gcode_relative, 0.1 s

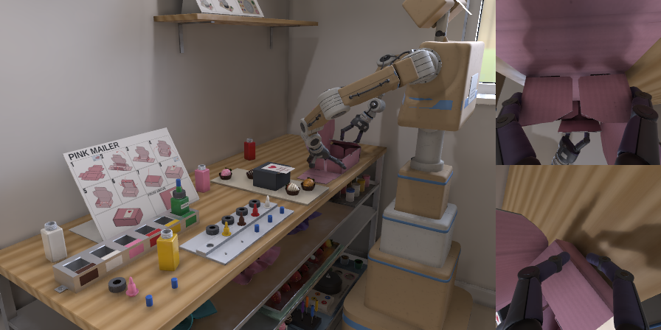R 416 -135 81, 55 15 -82, -64 -55 -53, 24, tips 0 -21 146, 0 20 147. L 402 118 33, 1 -71 -70, 100 1 0, 126, tips 0 81 141, 0 -88 137. Base. Camera -286 1677 578, 56 -77 -31, -81 -58 -1

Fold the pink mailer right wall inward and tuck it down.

T1 G91 G1 X1.9 Y8.4 Z2.2 A-0.9 B-1.9 C2.5 S28.6
T2 G91 G1 X0.5 Y0.1 Z-0.3
